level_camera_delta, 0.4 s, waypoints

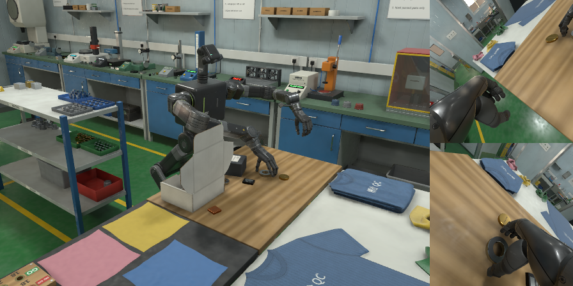R 273 820 1694, 0 100 0, 86 0 -51, 84, tips 15 -3 125, 21 96 126, 4 96 126, -12 97 121, -28 97 106. L 516 717 2001, 4 100 -8, -49 9 86, 30, tips 15 -24 125, 21 -69 125, 4 -69 125, -13 -70 122, -28 -72 109. Base. Camera 1659, 0 36 93, 100 -1 0

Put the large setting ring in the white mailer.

R501504501500500500495t500504500i500496500m500495500r500494500l500495502 L500500500500500500499t500500500i500501500m500500500r500500500l500500500
